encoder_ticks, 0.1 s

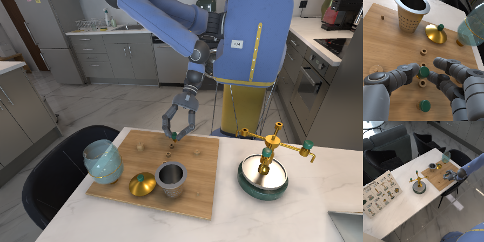R joints 117 31 -127 130 -67 -46 -102, 773 -173 874, 76 -7 -64, 16 -94 29, 18, tips 0 -18 177, 15 27 178, -15 17 180. Torso joints 546. Base. Camera 1258 101 1343, -72 -36 -59, -40 92 -7
3381,2406,600,3528,1286,1530,888,18,0,-18,177,15,27,178,-15,17,180,546,0,0,2048

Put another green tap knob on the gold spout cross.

3407,2399,632,3527,1315,1569,829,3,0,-8,173,15,28,178,-15,-1,173,546,0,0,2048
